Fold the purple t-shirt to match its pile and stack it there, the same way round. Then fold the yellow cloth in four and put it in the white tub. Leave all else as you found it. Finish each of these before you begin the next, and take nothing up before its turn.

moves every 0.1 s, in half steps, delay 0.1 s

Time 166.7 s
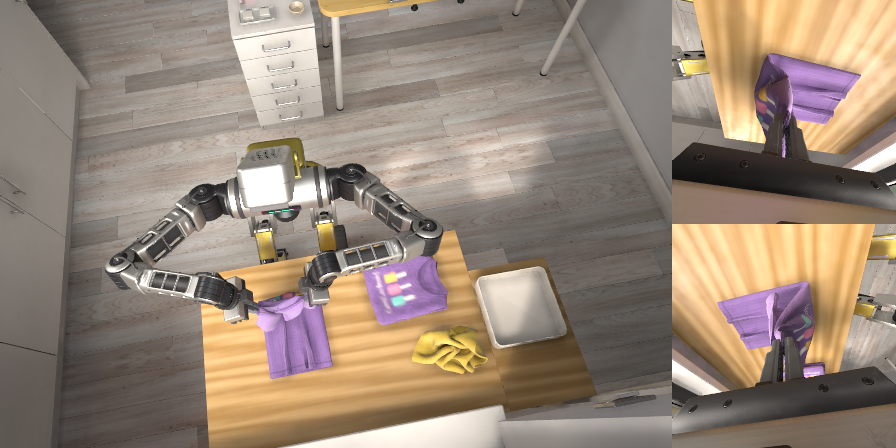C566 R428818326531595501482505598005e345787348 L464821334470595490518495402006e545786367

R511520457 L510520463
R511526457 L509522461
R509528457 L509524461
R509530459 L508526463498500500500
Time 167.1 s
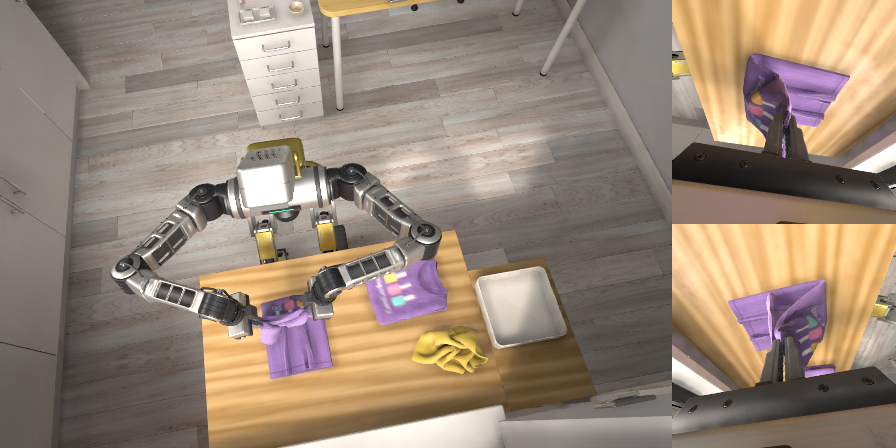C566 R430823316531595501482505598005e349789345 L467826326470595490518495402006e544790365

R510530465 L508526467
R508530467500500500500 L508526469500500500500
R508530469502500500500 L509528471502500500500
R507534471504500500500 L507532473504500500500
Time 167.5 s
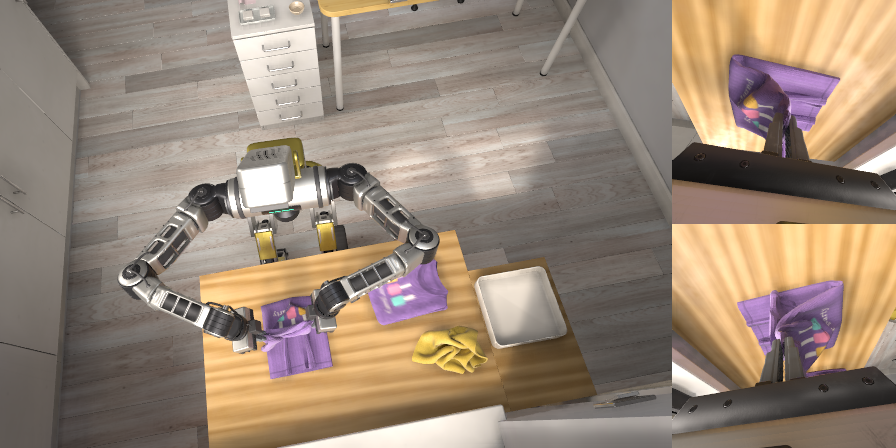C566 R432830309531595502482504598005e353792342 L469832318470595491518496402006e544793364

R507536473504502500500 L507532475504500500500
R505536474504500500500 L505534476504500500500
R505536476504500500500 L507534479
R505538478 L506534481502498500500e493510493
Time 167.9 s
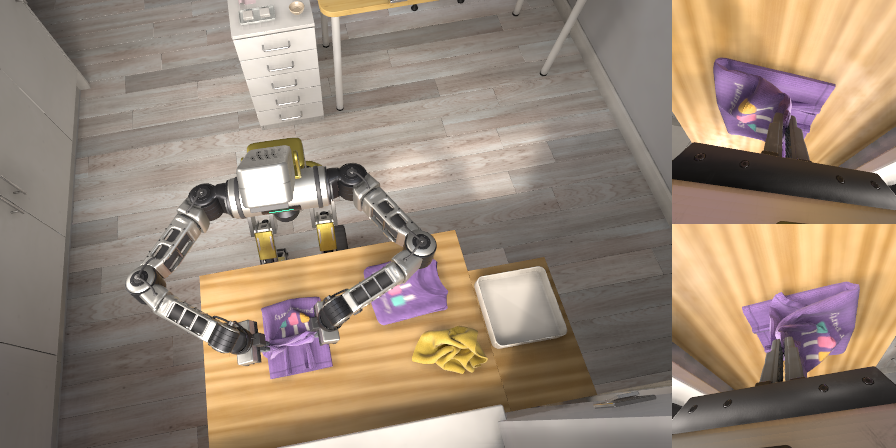C566 R433838303531595505482501598005e357796339 L470840313470595493518499402006e542797362

R506538481 L504532484e495506495
R504536484500500500500 L504530486502500500500
R503532488 L505528489
R503530490 L503526492
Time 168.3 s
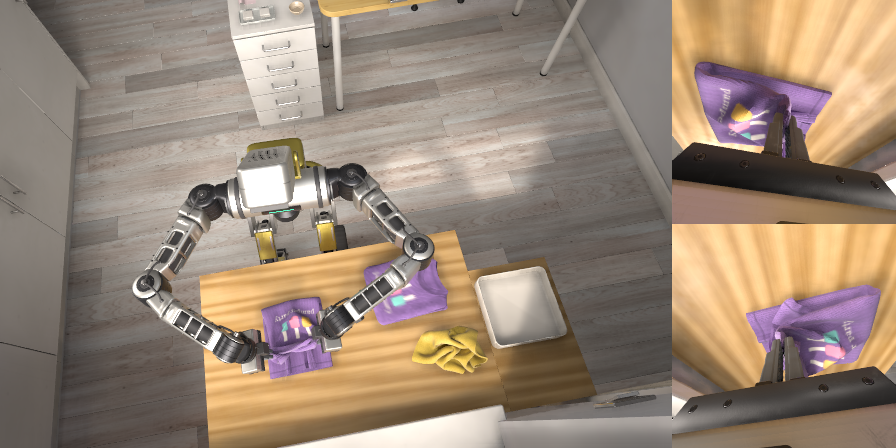C566 R435846299531595506482500598005e359800338 L471847310470595495518500402006e541799361

R503526492 L501522494
R501522494 L503518494
R500516496 L502514496
R502512496 L502508498
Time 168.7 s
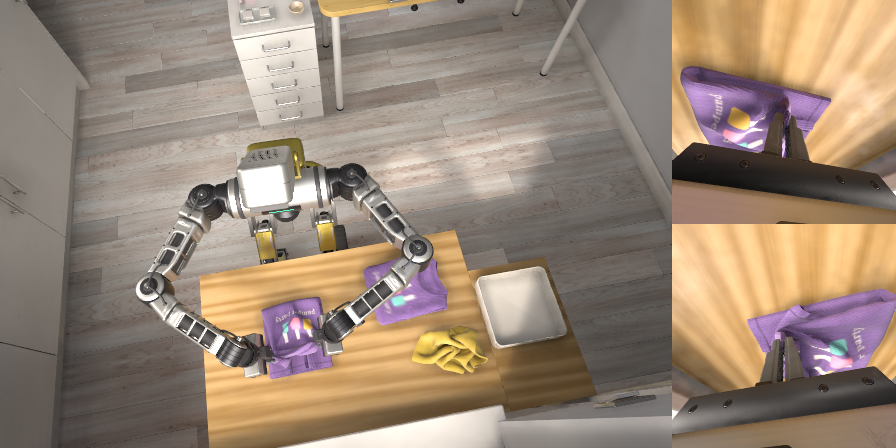C566 R435850298531595505482500598005e360802338 L471851309470595495518500402006e541802361

L500504498
R500502500
hold
hold
hold
